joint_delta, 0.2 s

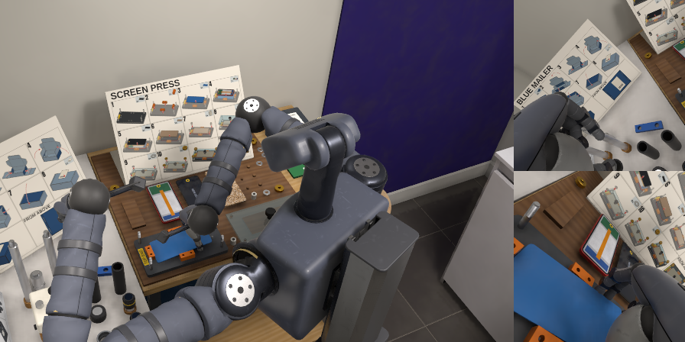R joints 95 0 -113 113 65 -102 134, 401 3 48, -3 -19 -98, 92 -38 5, 69, tips 15 6 124, 24 89 125, 6 90 125, -10 40 62, -21 39 56. L joints 128 84 -91 128 97 -85 32, 400 310 321, -1 0 -100, -97 25 0, 14, tips 15 -27 124, 15 -67 125, 6 -43 74, -10 -40 66, -21 -39 60. Torso joints 639. Base. Camera -383 739 1311, 46 -57 -68, -73 -67 7

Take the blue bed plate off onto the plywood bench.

R508503511505509494496485t501519499i500489500m500490499r500500497l500500499 Lt500500500i500500500m500500500l501500500 B500500500
